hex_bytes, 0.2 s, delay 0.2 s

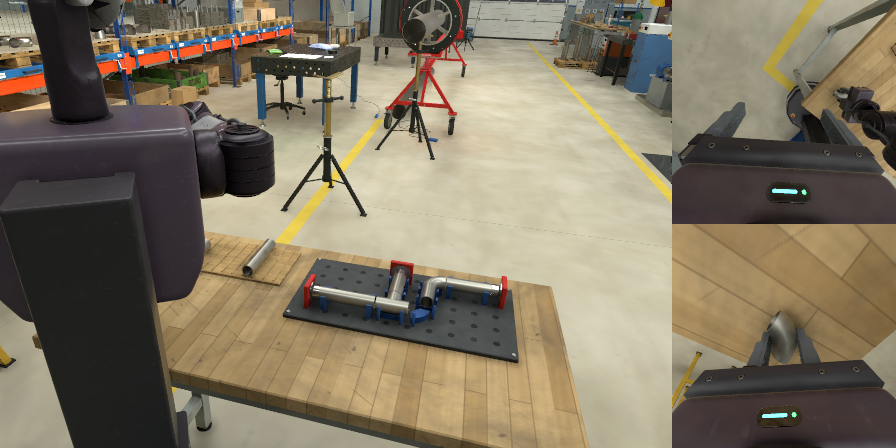R -542 695 952, 0 100 0, 36 0 -93, 36. L -785 404 928, 0 100 0, 95 0 32, 110. Base. Camera 713, 1 44 90, 100 -3 0

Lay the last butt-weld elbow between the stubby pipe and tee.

8067FF6DB800800800CB5800800800800800800000800800800
